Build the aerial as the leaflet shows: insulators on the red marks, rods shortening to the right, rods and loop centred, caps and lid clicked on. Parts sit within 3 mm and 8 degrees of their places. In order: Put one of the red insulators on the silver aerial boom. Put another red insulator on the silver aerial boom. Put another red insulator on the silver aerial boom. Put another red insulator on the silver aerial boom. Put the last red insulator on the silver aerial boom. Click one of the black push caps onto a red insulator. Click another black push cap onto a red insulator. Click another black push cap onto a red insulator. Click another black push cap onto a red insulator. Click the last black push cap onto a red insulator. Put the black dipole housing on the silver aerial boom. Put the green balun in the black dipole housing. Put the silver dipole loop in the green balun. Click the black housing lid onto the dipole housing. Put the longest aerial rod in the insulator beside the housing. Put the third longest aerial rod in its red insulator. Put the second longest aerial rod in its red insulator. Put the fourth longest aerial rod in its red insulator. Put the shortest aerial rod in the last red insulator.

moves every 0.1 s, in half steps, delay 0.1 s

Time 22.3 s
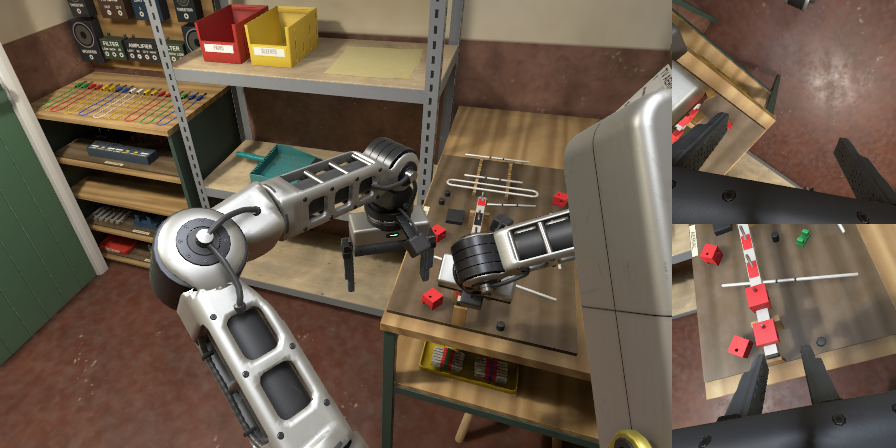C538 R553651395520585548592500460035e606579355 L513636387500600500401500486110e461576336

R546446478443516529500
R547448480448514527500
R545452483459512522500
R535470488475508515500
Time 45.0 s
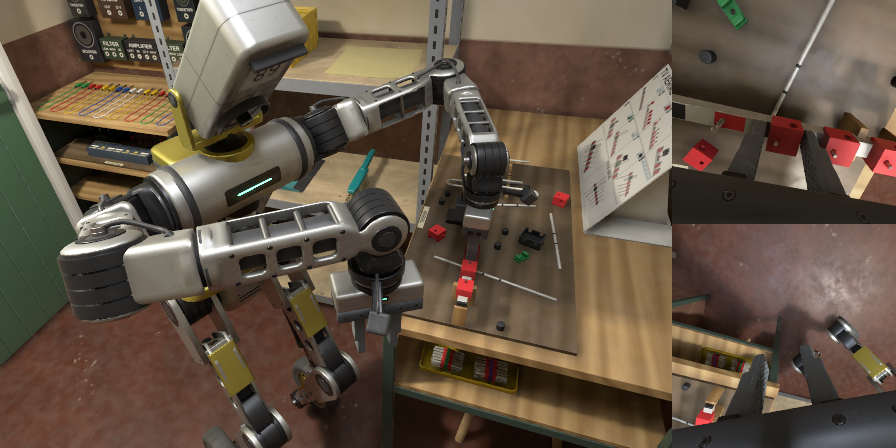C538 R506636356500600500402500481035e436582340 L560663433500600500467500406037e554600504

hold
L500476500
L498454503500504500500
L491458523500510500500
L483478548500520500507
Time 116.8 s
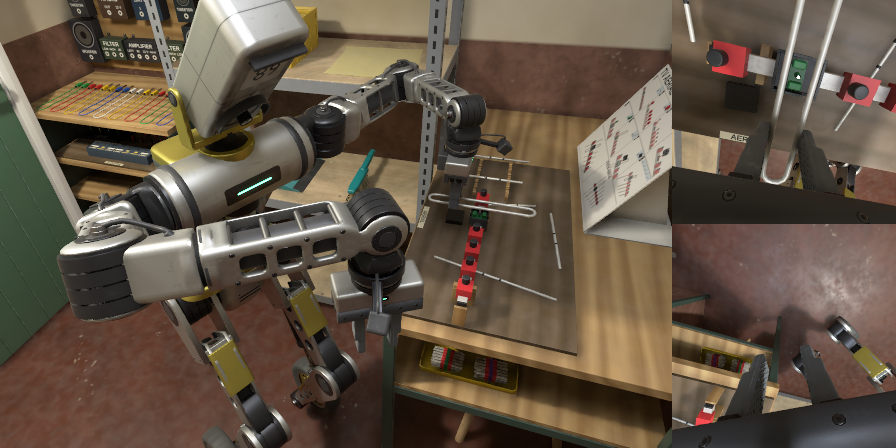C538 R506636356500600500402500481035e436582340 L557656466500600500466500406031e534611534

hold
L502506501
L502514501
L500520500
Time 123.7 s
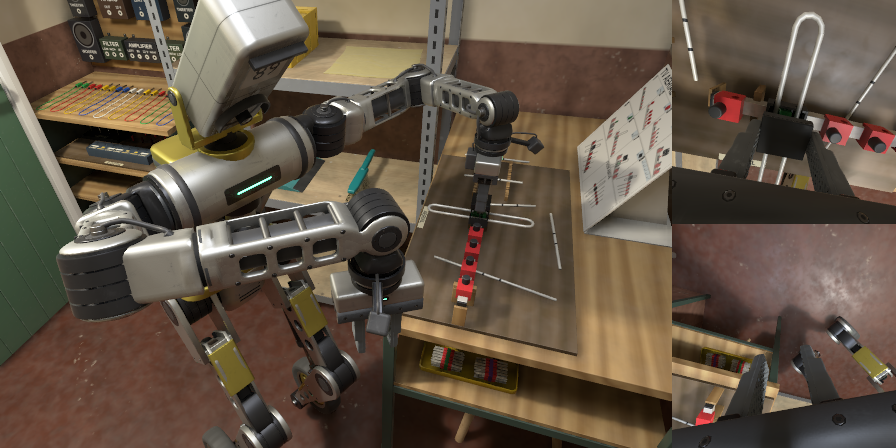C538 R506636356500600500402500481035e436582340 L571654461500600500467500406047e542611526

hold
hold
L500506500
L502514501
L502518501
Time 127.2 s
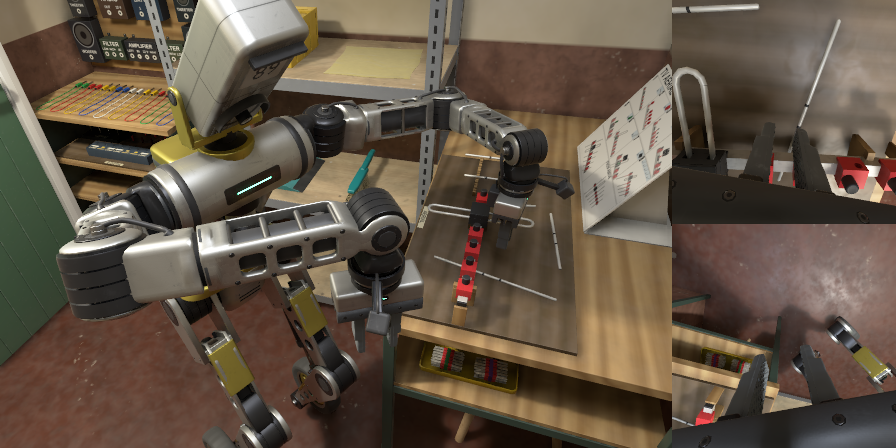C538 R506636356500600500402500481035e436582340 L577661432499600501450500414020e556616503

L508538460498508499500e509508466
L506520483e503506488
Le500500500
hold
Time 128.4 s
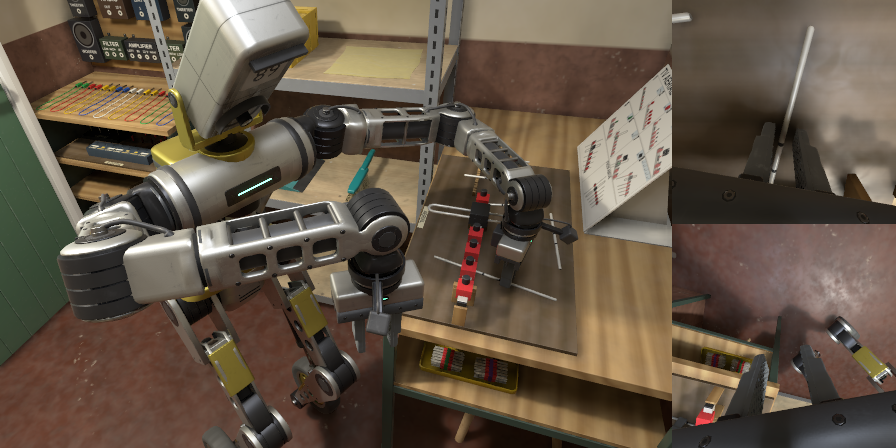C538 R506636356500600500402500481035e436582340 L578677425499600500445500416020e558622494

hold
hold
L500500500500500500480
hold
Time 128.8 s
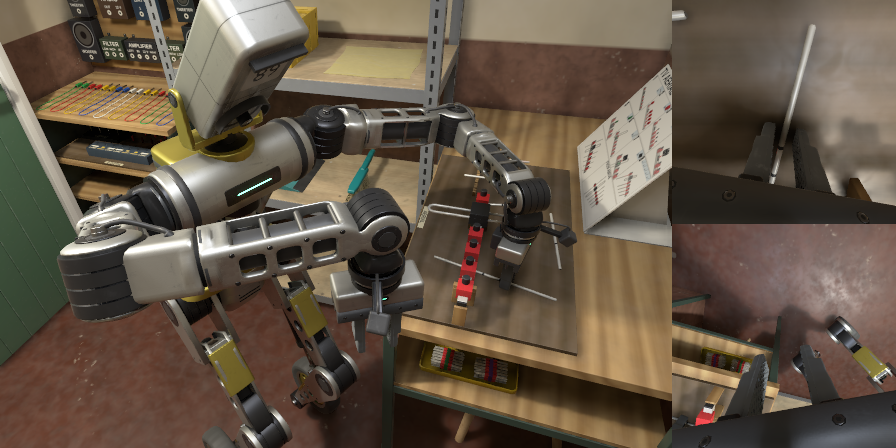C538 R506636356500600500402500481035e436582340 L578678425500600500445500416020e558622494

hold
hold
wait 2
L513496494
L528494489
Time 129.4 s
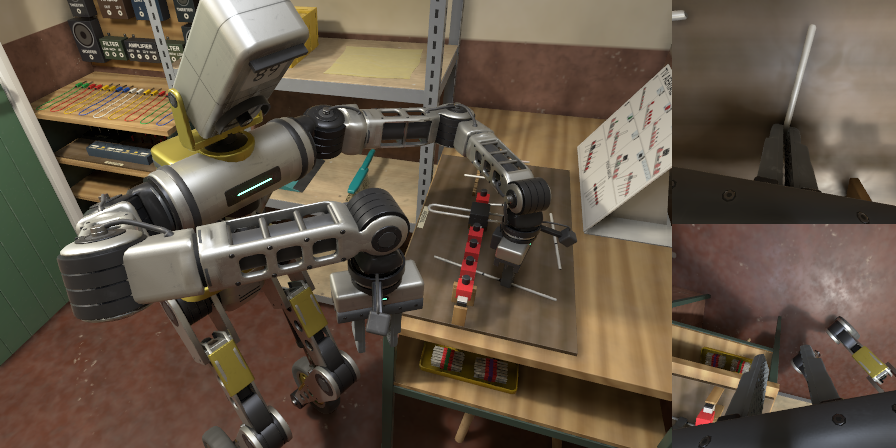C538 R506636356500600500402500481035e436582340 L579678425500600500445500416005e558622494

L543496484
L551500482
L555500479
L552500480
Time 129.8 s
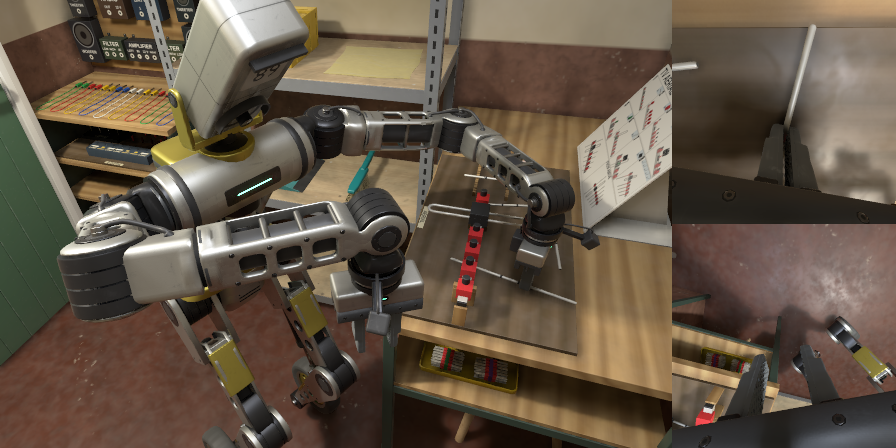C538 R506636356500600500402500481035e436582340 L590678421499600500445500416005e560622486

L543500484
L535500488
L530500490
L524498491
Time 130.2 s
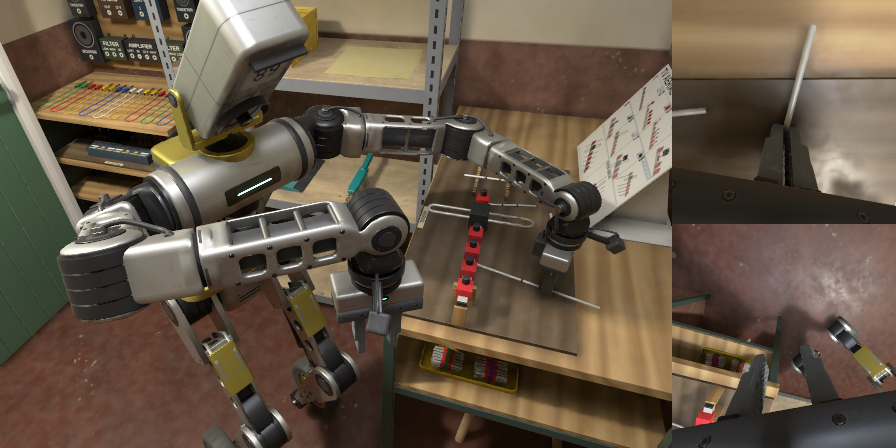C538 R506636356500600500402500481035e436582340 L598678418499600500445500416005e560623479

L519490492
L512480496
L507458497
L503440499
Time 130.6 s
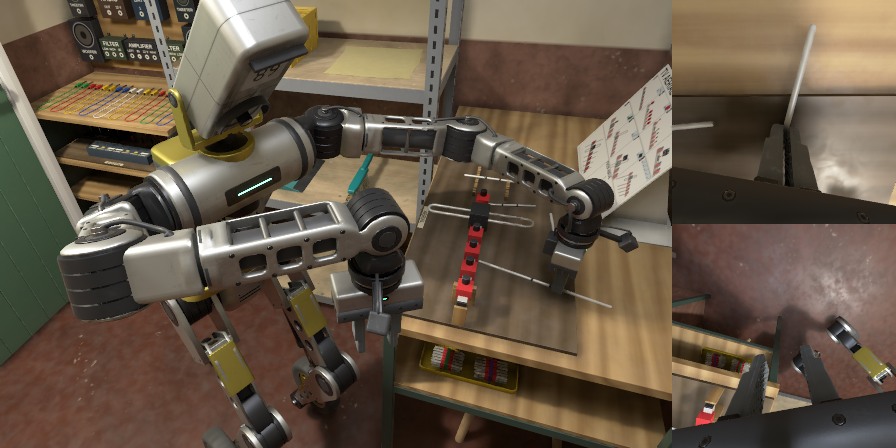C538 R506636356500600500402500481035e436582340 L601675417500600500445500416005e561622476

L500428500
L499426502
L501432503
L504442512500498500500
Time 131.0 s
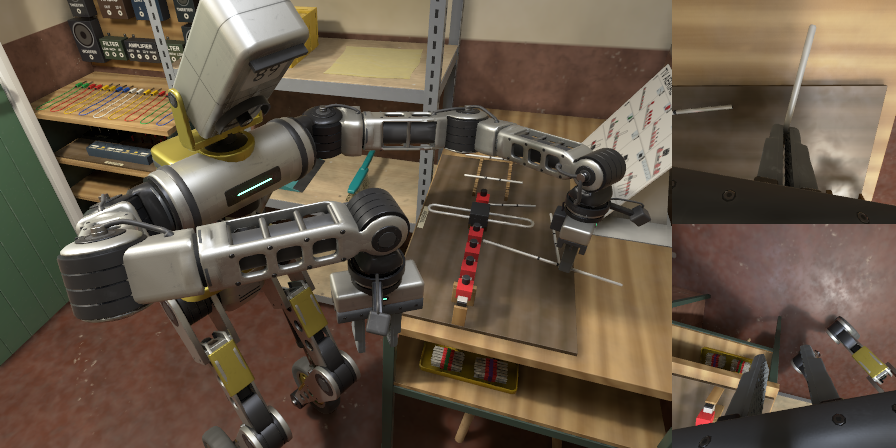C538 R506636356500600500402500481035e436582340 L601659417500600500445500416005e561616476

L516458540500494500500
L530474570500490500500
L539492594500488500500
L544502606500484500500
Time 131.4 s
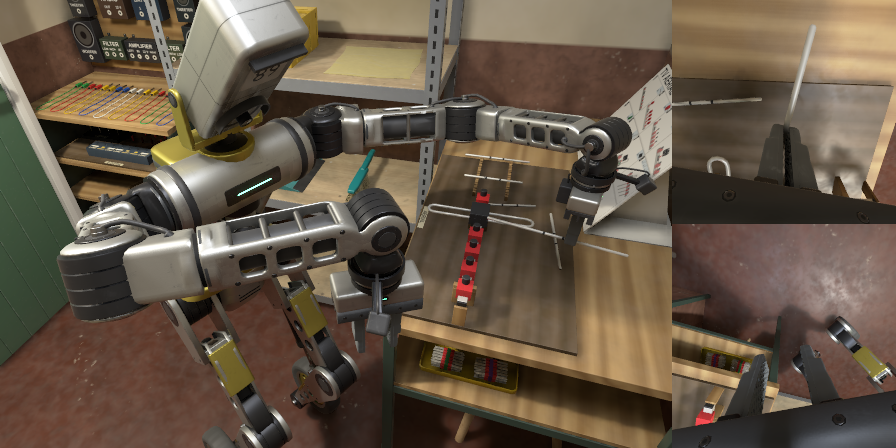C538 R506636356500600500402500481035e436582340 L605651427500600500450500414005e561612480

L546512610502482501500
L547518608502482501500
L542526597501484498500
L533534581501488498500
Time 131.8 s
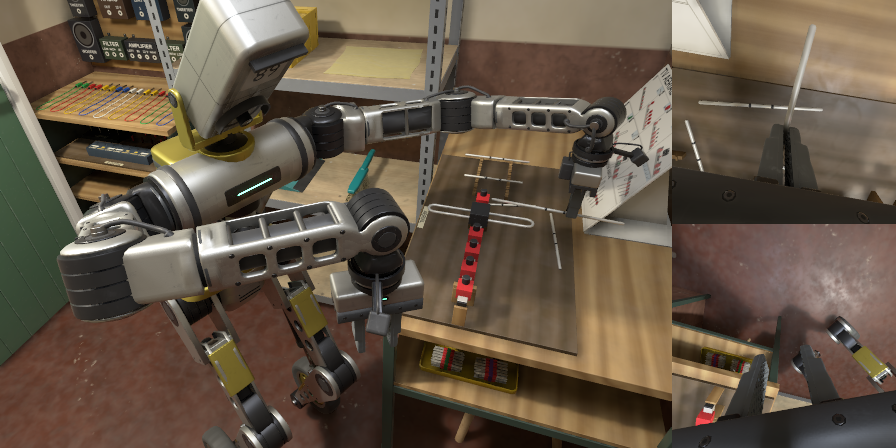C538 R506636356500600500402500481035e436582340 L615654451499600500461500408005e559613492

L521542550500492500500
L510542522
L503526507
hold
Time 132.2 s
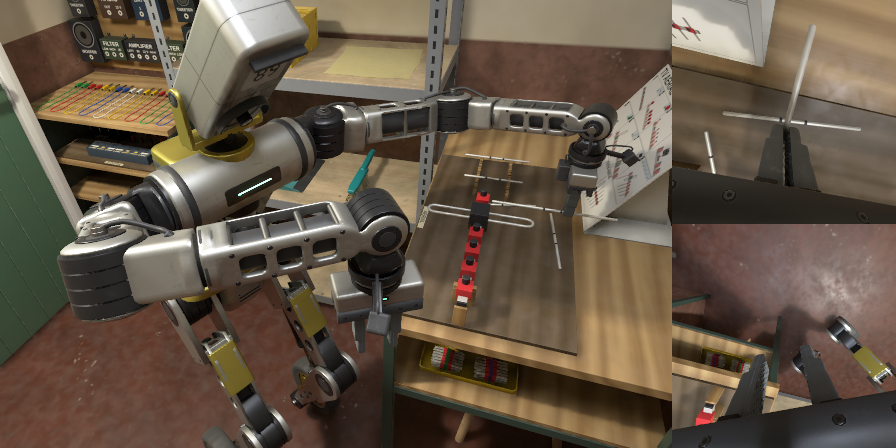C538 R506636356500600500402500481035e436582340 L619663460499600500466500406005e558615497

hold
hold
L496500500
L493500500
L491500504
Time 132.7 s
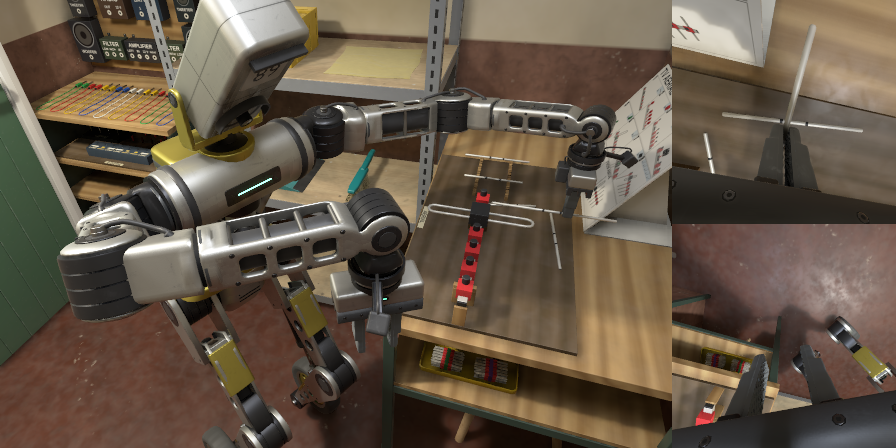C538 R506636356500600500402500481035e436582340 L618663460500600500466500406005e558616498

L488500504
L482500506
L479500508
L475500511
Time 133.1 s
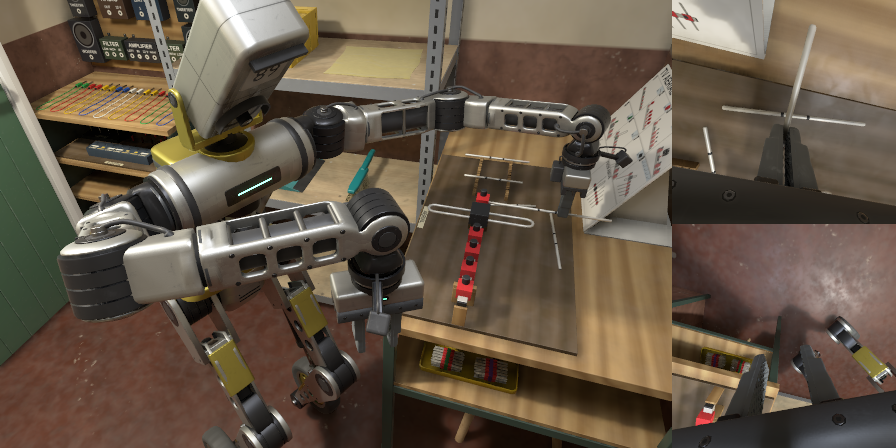C538 R506636356500600500402500481035e436582340 L616663461500600500466500406005e557616501

L473500510
L482500506
hold
hold
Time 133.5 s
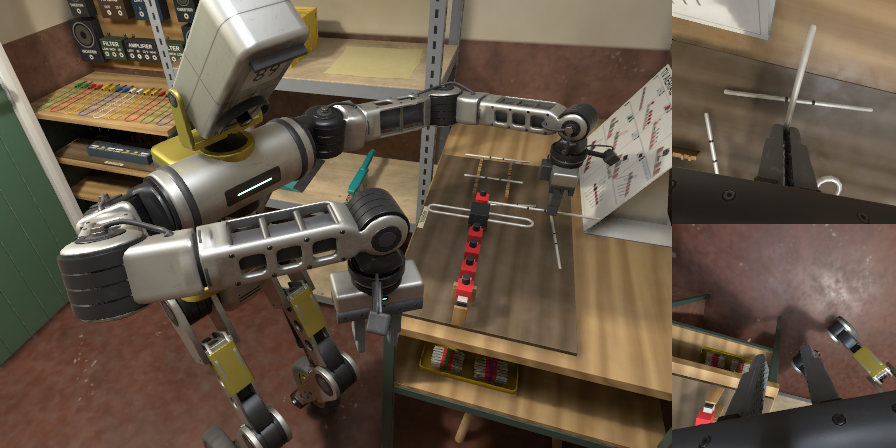C538 R506636356500600500402500481035e436582340 L611663463500600500466500406005e554616507

L484500507
L464498513
L449498518
L440500522
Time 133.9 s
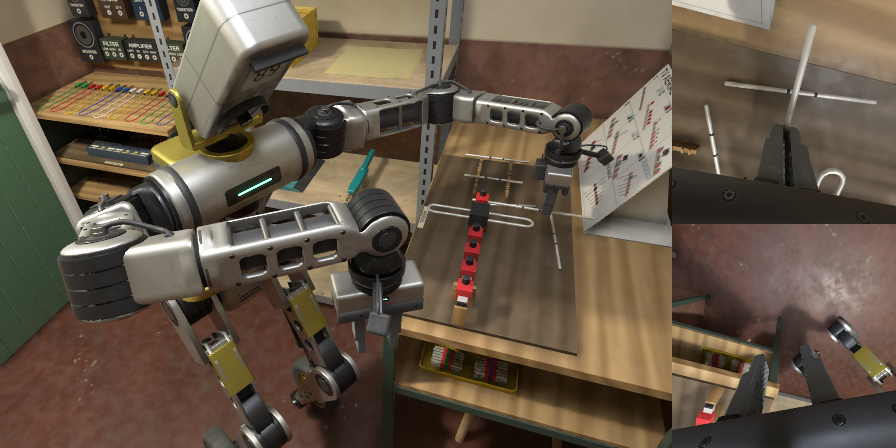C538 R506636356500600500402500481035e436582340 L606663465500600500466500406005e551615514

L436500525
L436500525
L434500524
L437500523
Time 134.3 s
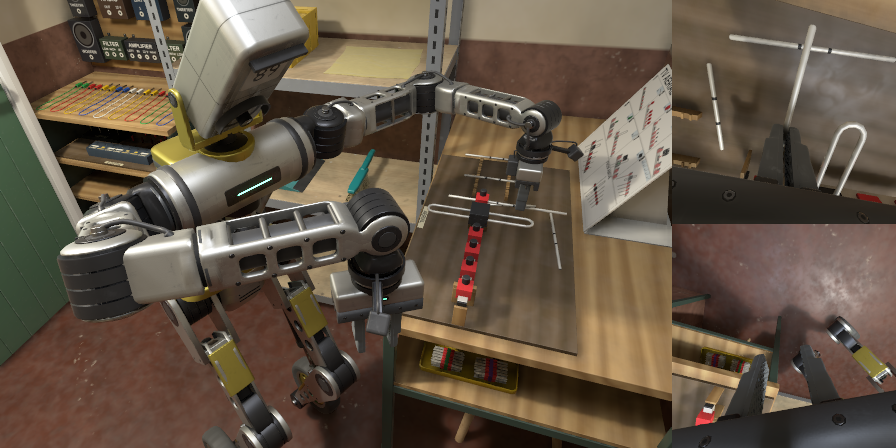C538 R506636356500600500402500481035e436582340 L592663470500600500466500406005e543613525

L455500517
L473500510
hold
L497500501
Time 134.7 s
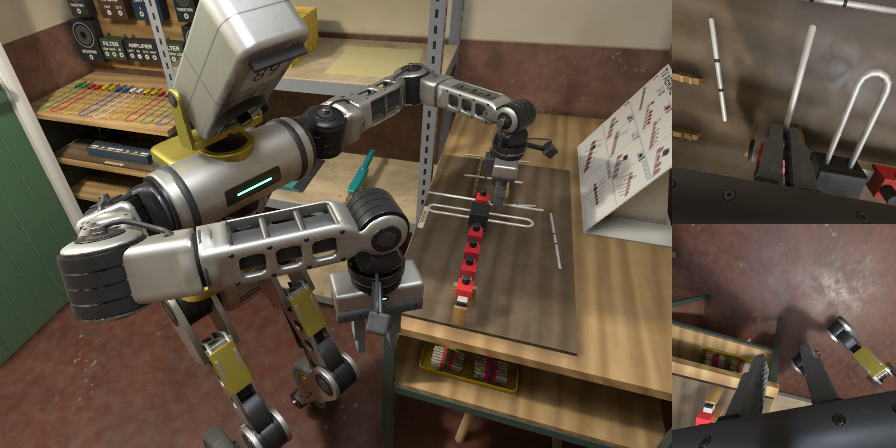C538 R506636356500600500402500481035e436582340 L584663473500600500466500406005e539611529

hold
hold
L500500500500500500514
hold
hold
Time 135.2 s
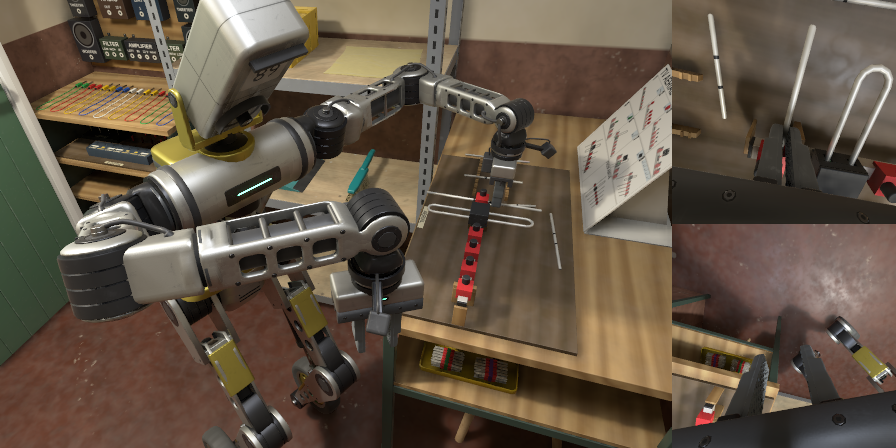C538 R506636356500600500402500481035e436582340 L583663473499600500466500406018e539611530

hold
hold
hold
L501476505
L502454513
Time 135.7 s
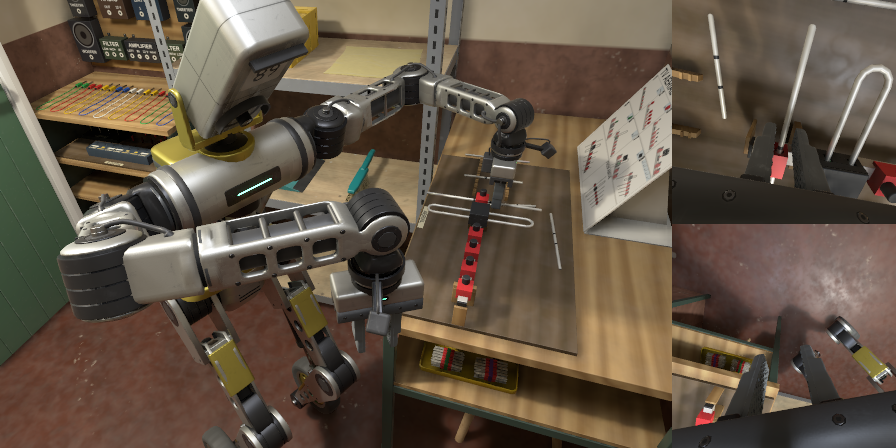C538 R506636356500600500402500481035e436582340 L583661473499600500466500406019e539611530

L505448531501500503500
L508456552501500505500
L511476579501500505500e476500525
L513494599503500507500
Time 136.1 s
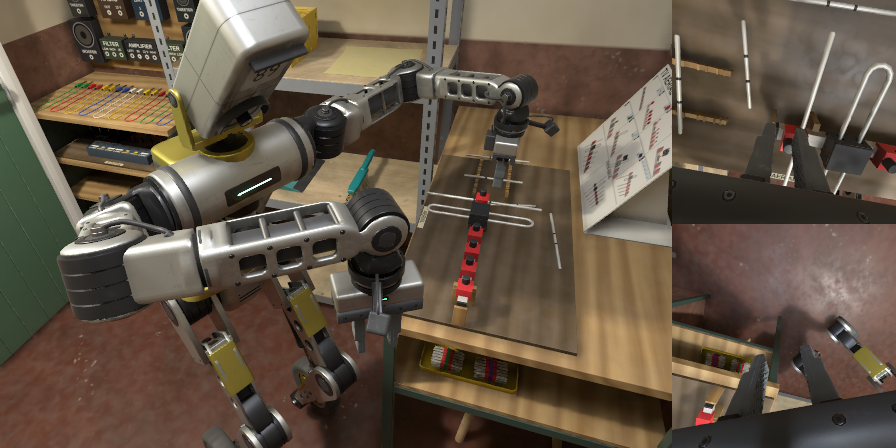C538 R506636356500600500402500481035e436582340 L585652482497600500466499406019e537610531

L515510612503500507500
L516522617505500508500
L518524618505500508500
L518526618505500508500
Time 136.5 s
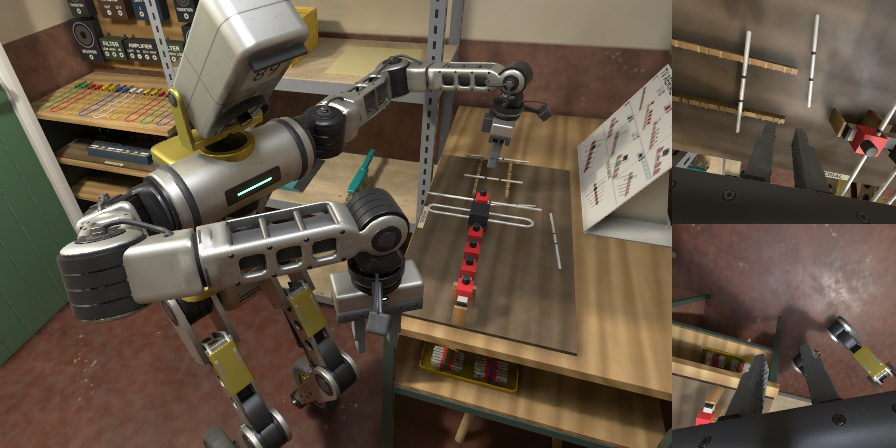C538 R506636356500600500402500481035e436582340 L588655506492600503466500406019e529610537

L516526617503500507500e488504509
L516526617503500507500
L517528615503500507500
L515532607504500505500
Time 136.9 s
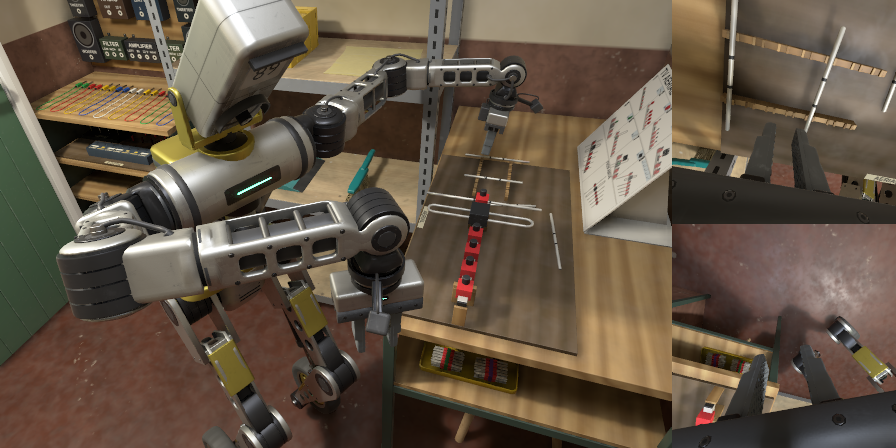C538 R506636356500600500402500481035e436582340 L591661532486599504466499406019e527609539

L509530582503500502500
L506528552
L504518524
hold
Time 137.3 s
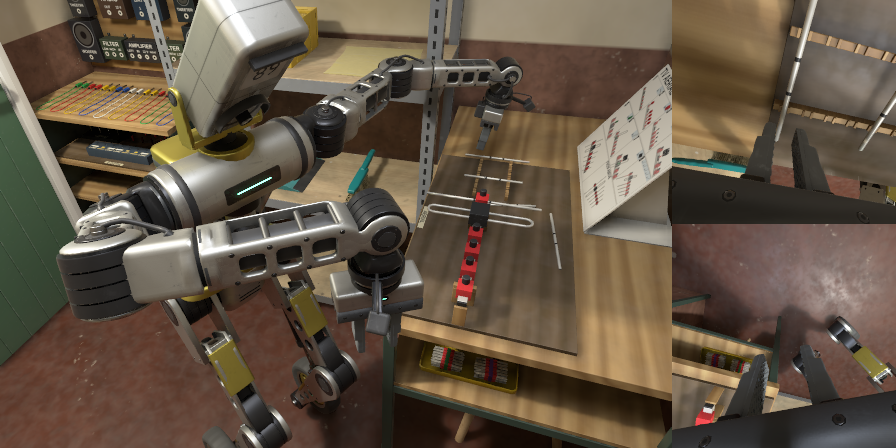C538 R506636356500600500402500481035e436582340 L593667548484599506466500406019e530609537

hold
hold
L497512501
L493524500
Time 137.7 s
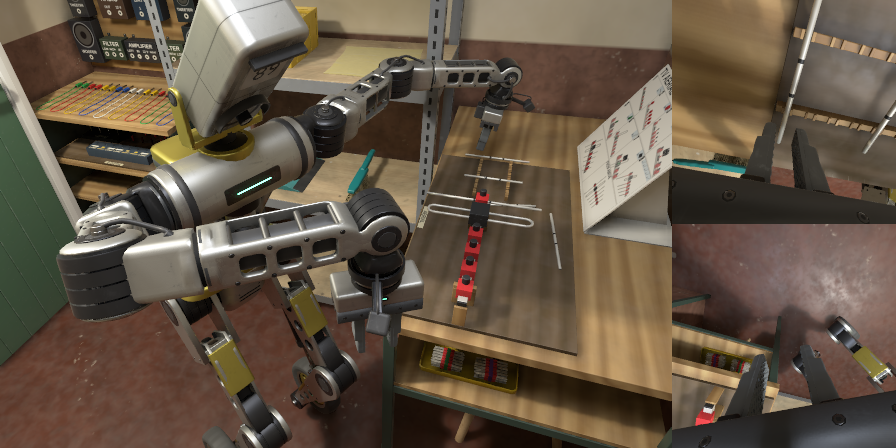C538 R506636356500600500402500481035e436582340 L593667548484599506466500406019e530610537

L492528502
L495530501
L497528501
L497520501
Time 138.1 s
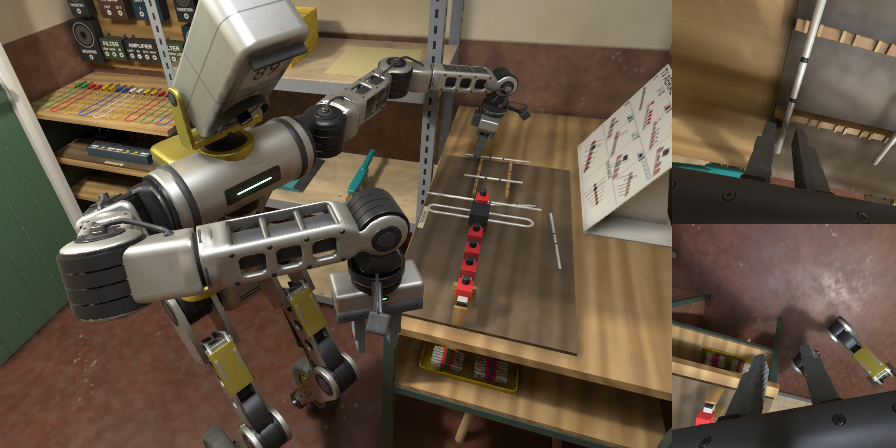C538 R506636356500600500402500481035e436582340 L591674548484599506466500406019e529610538

L497510501
hold
hold
L500500500500500500482
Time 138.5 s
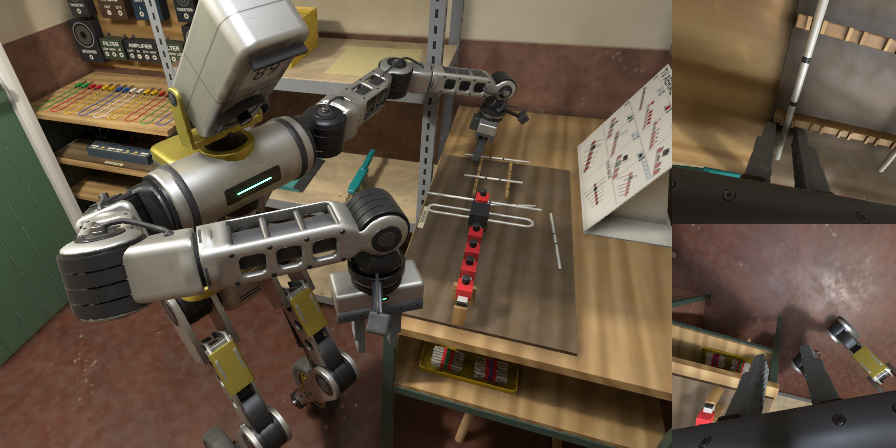C538 R506636356500600500402500481035e436582340 L591676548484599506466500406019e529610538

hold
hold
hold
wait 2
L500478500
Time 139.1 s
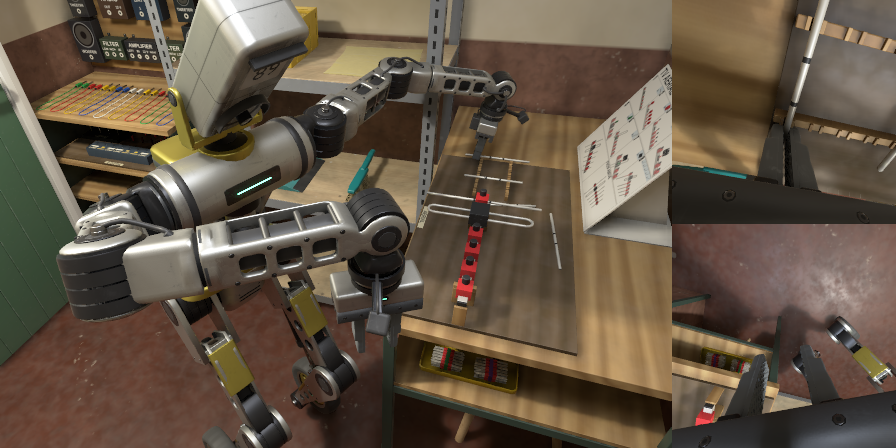C538 R506636356500600500402500481035e436582340 L591676548484599506466500406005e529610538

L499452497500502500500
L499436486500510500500e490496505
L500436472500522500500e492502505
L503448445500536500500e499498502
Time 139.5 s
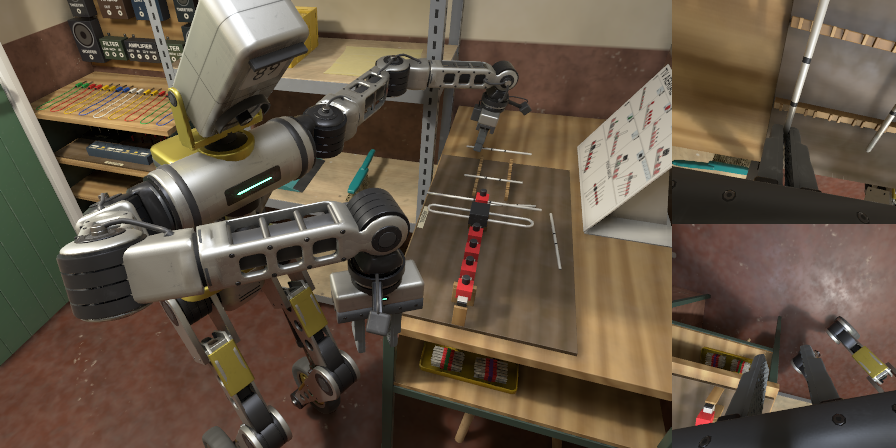C538 R506636356500600500402500481035e436582340 L591667547485599506463500407005e527609539

L504462420500546500500
L505474407500552500500
L507484404499556502500
L506492405499560502500
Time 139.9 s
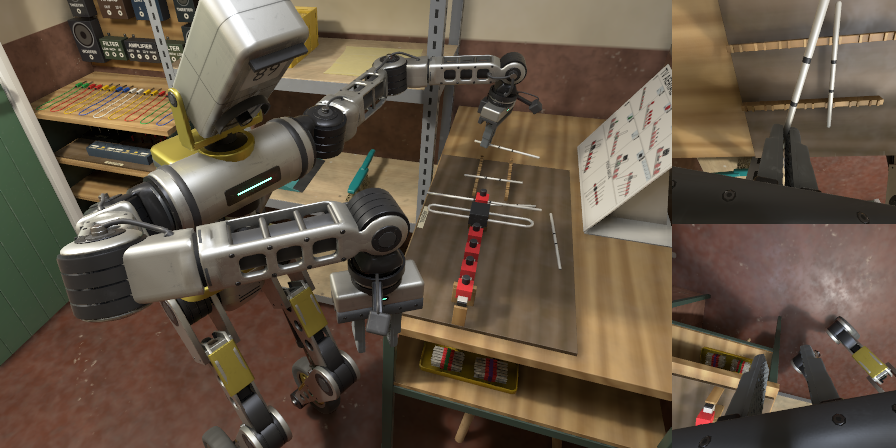C538 R506636356500600500402500481035e436582340 L592658532488599511435501424005e527608539

L506494408499564502500
L505494410500564500500
L507494411500566500500
L506496413500566500500
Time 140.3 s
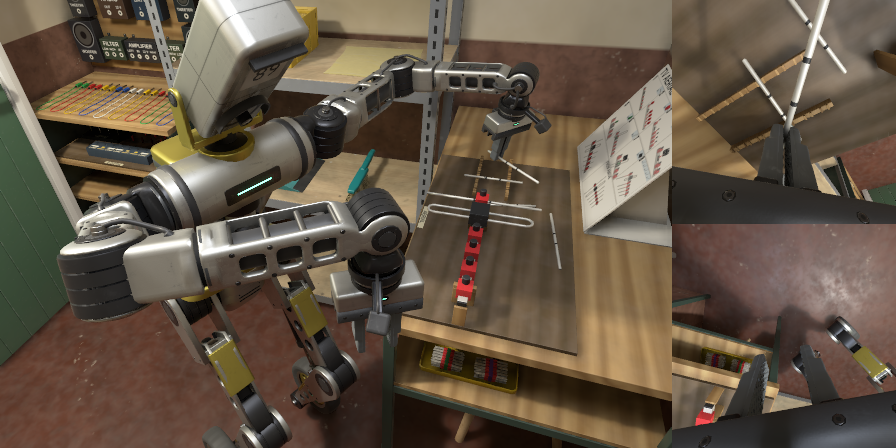C538 R506636356500600500402500481035e436582340 L593656512494599516408500462005e532609535

L506496413499568502500
L506494413499568502500
L508494414498568499500
L507494415498568499500
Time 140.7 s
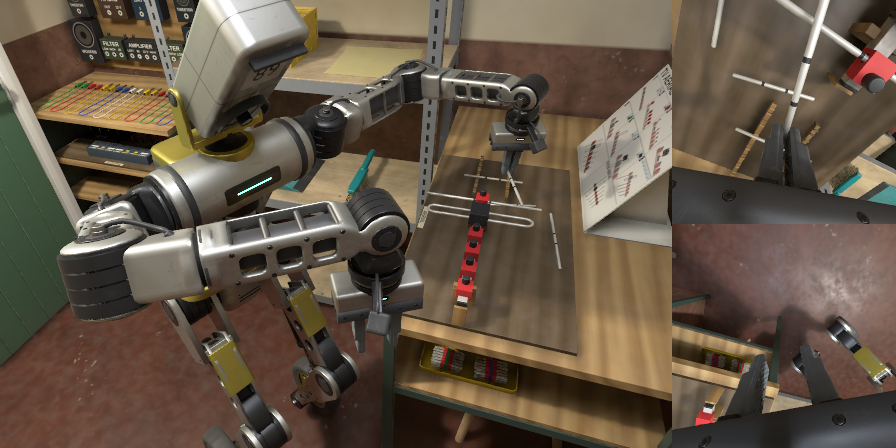C538 R506636356500600500402500481035e436582340 L595655492502599517401500512005e539611529

L505496414500568500500
L506496413500568500500
L507494411500568500500
L505494410500568500500
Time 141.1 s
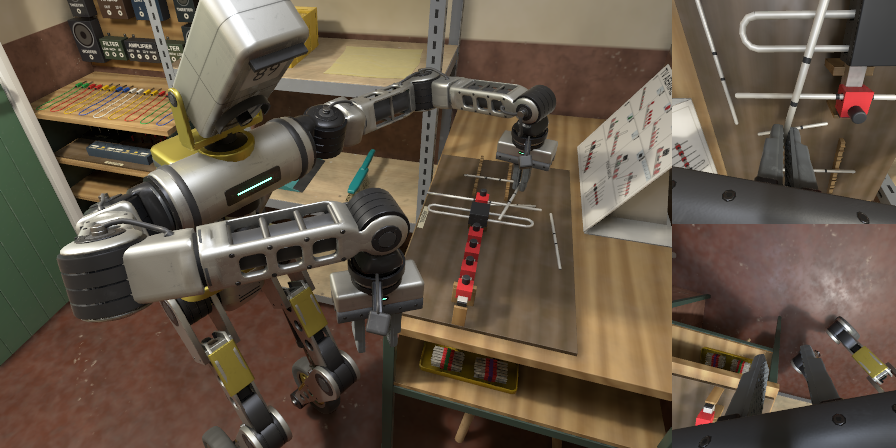C538 R506636356500600500402500481035e436582340 L596654473510599514420500560005e546613521

L505494410500568500500e532504451
L504494409500566500500e530498450
L505494407498564499500
L504494404498562499500
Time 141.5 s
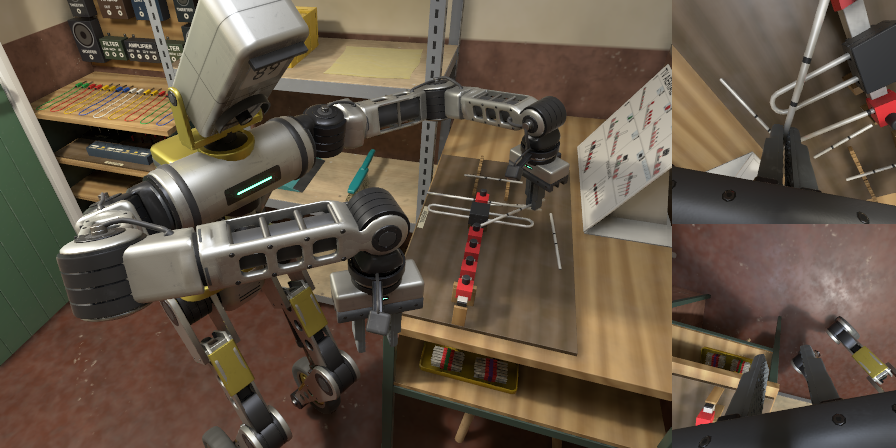C538 R506636356500600500402500481035e436582340 L597652454516599507460500592005e553614510

L506496401500562500500
L505502398500558500500
L503512402500554500500
L501526417500544500500
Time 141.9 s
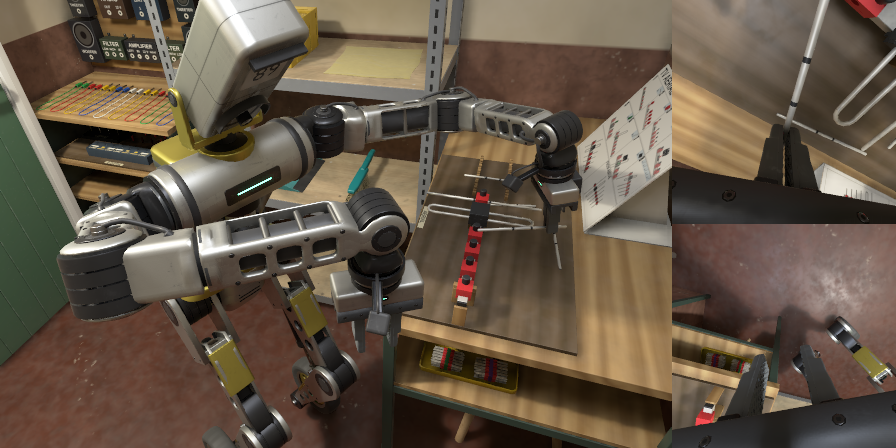C538 R506636356500600500402500481035e436582340 L598652432517599499505500600005e559615495

L502540436498534499500
L502548462498522499500
L500548484500512500500
L500530496500506500500
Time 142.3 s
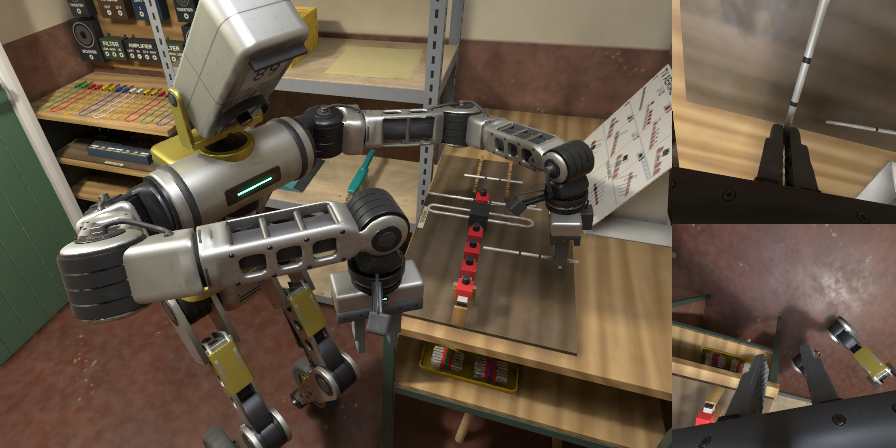C538 R506636356500600500402500481035e436582340 L599660418516599495531500595005e560618485

hold
hold
hold
L496500502
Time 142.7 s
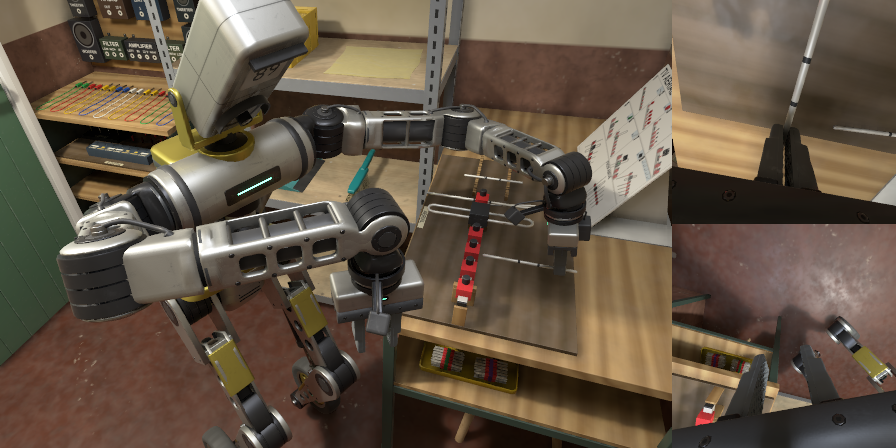C538 R506636356500600500402500481035e436582340 L599663417516599494534500594005e560619485

L493500503
L489500503
L486500503
L482500506
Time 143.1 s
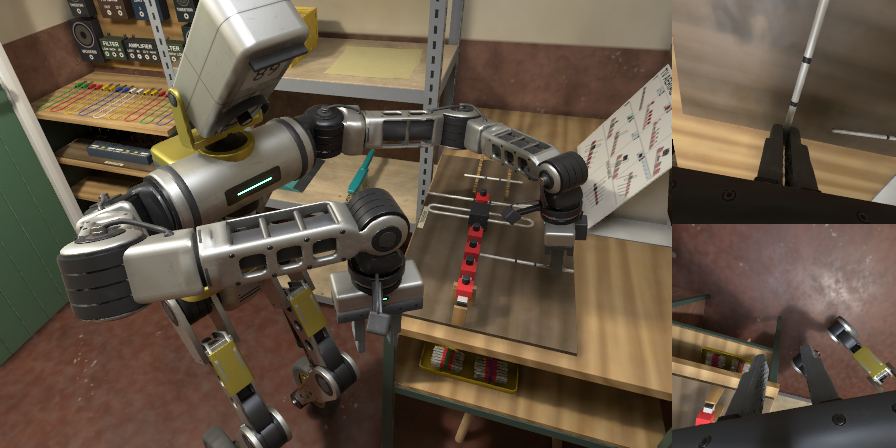C538 R506636356500600500402500481035e436582340 L597663418516599494534500594005e560620486

L477500507
L475500511
L475500511
L484500507
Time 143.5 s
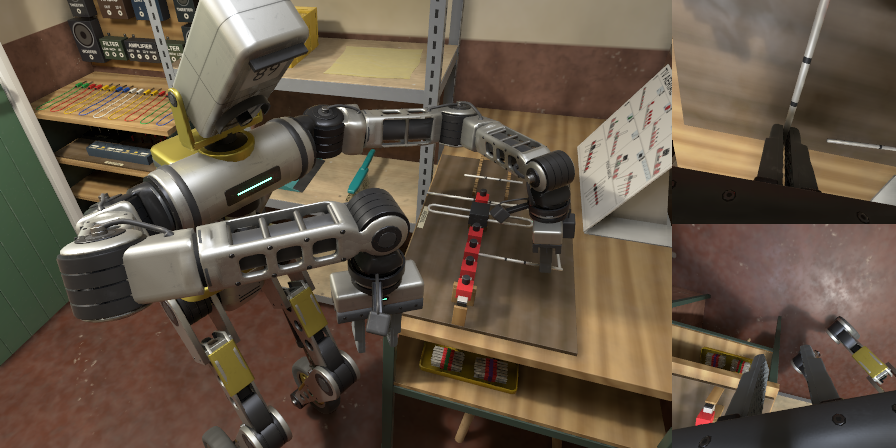C538 R506636356500600500402500481035e436582340 L592664420516599494534500594005e559620490

L495500501
hold
hold
L484500507
L467500513
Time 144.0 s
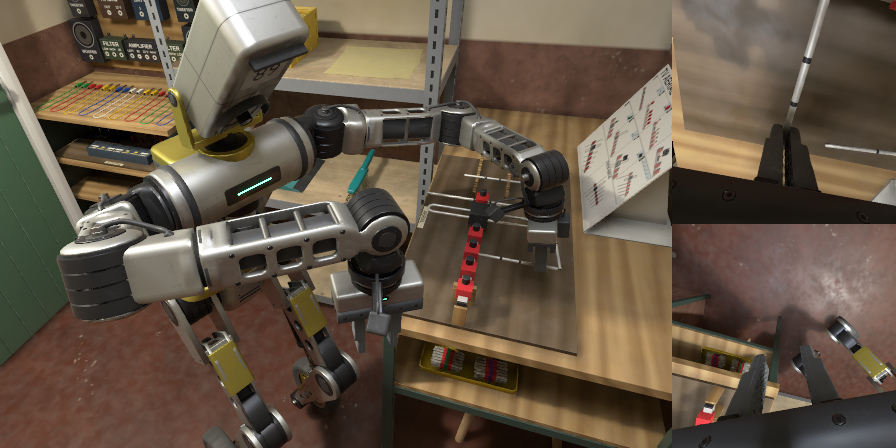C538 R506636356500600500402500481035e436582340 L591664420516599494534500594005e559620491

L455498517
L451500519
L448500520
L449500518
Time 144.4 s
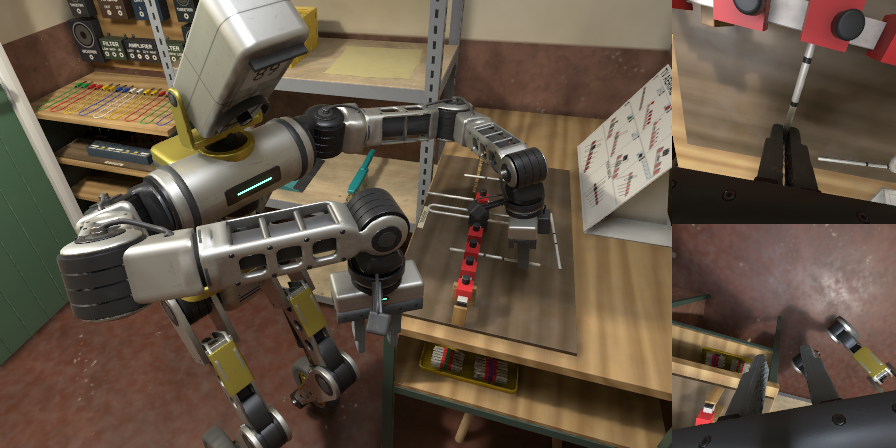C538 R506636356500600500402500481035e436582340 L582663423517598494534500594005e558619496

L461500514
L476502509
hold
L497500501
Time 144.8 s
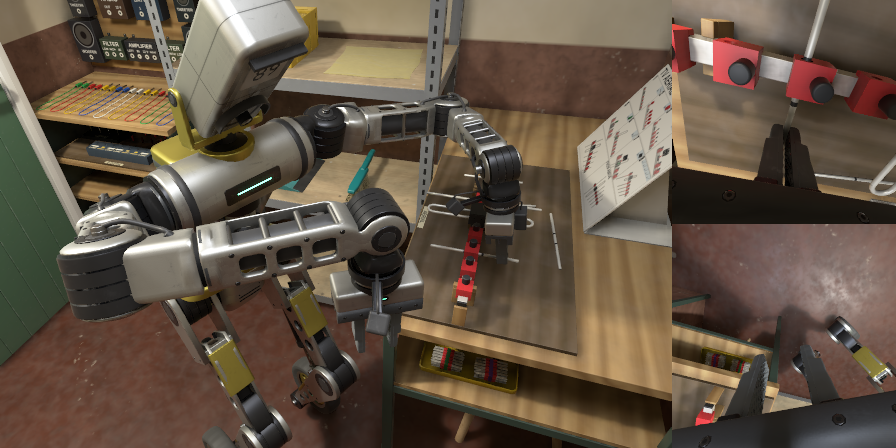C538 R506636356500600500402500481035e436582340 L574663426516599494534500594005e557619500

hold
hold
L500500500500500500514
hold
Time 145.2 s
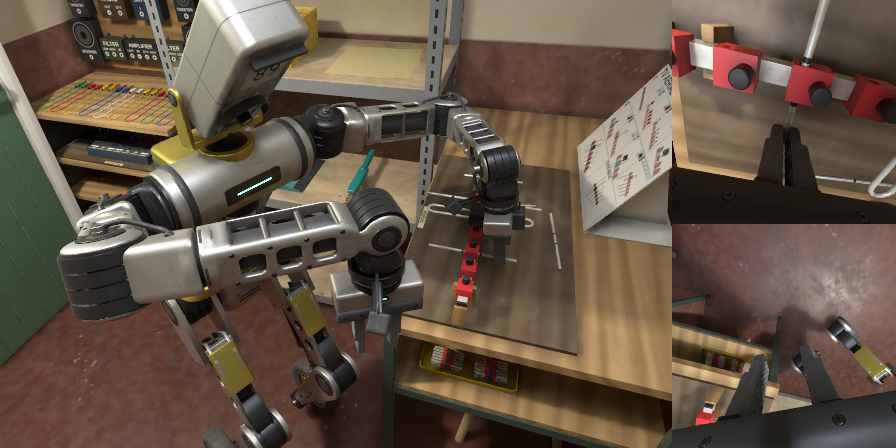C538 R506636356500600500402500481035e436582340 L573663426516599494534500594008e557619501

hold
hold
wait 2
L497480501
L497462505500496500500
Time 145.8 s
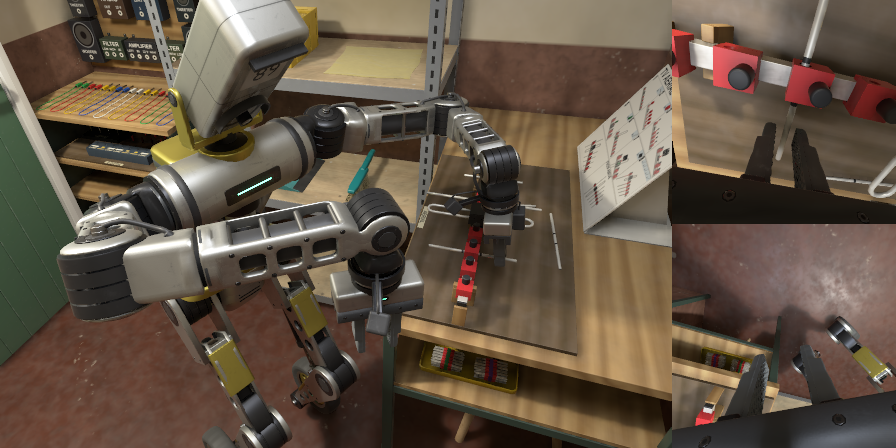C538 R506636356500600500402500481035e436582340 L573663426516599495534500594019e557619501

L512458519501484503500
L533468534501470503500
L551482547500454504500
L563490554501442505500
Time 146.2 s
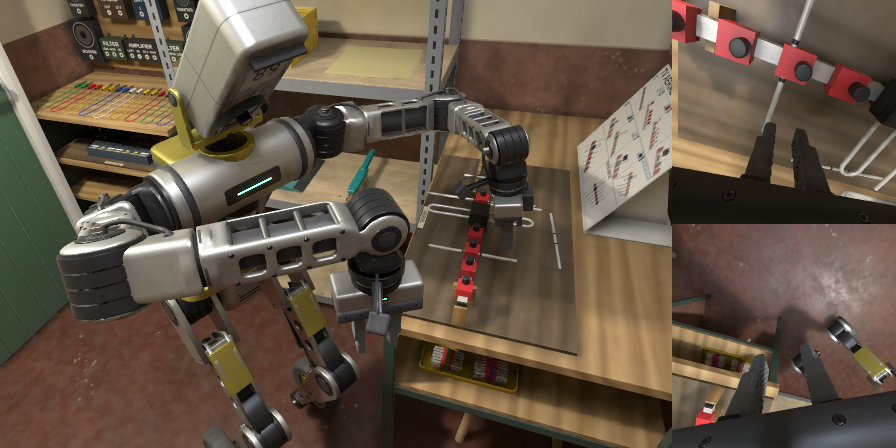C538 R506636356500600500402500481035e436582340 L579655433515599498513500599019e556617503

L565496555500436507500
L561502553499434506500
L560504552499432506500
L559504550499430506500
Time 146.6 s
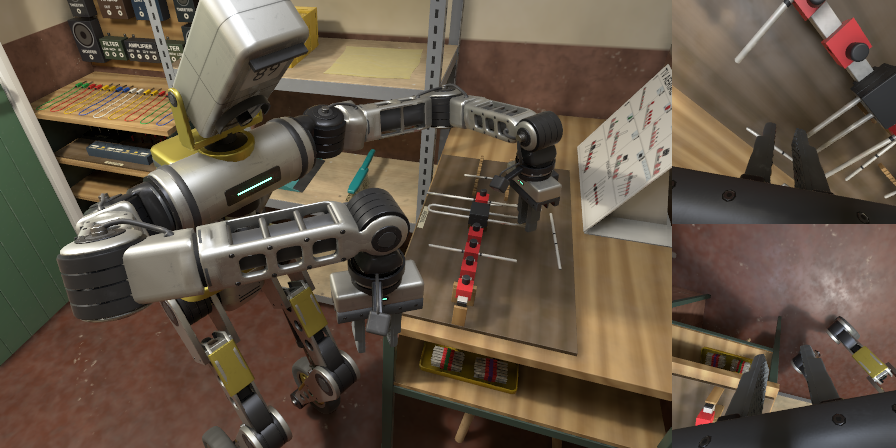C538 R506636356500600500402500481035e436582340 L591655444509600503470500595019e555616505

L559504550497430505500
L560504548497432505500
L560508548495434504500
L560516548496436502500
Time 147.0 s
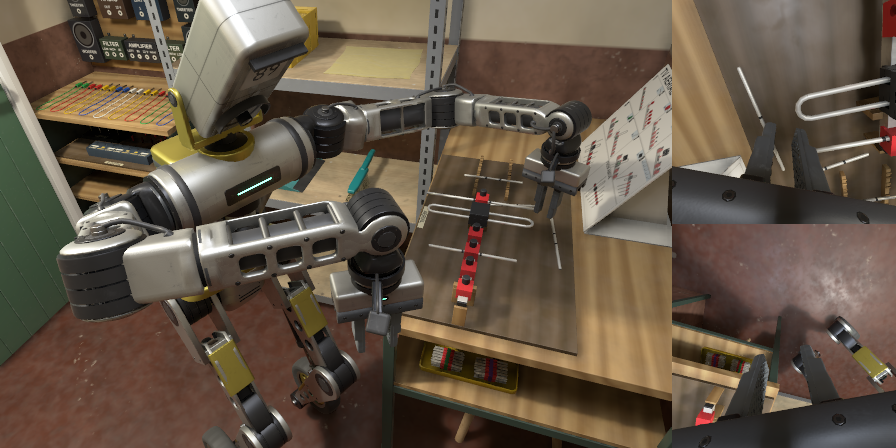C538 R506636356500600500402500481035e436582340 L604656454502600504426499567019e555616505

L558532547496440502500
L551544540495448501500
L534546525497464498500
L518540513498480499500
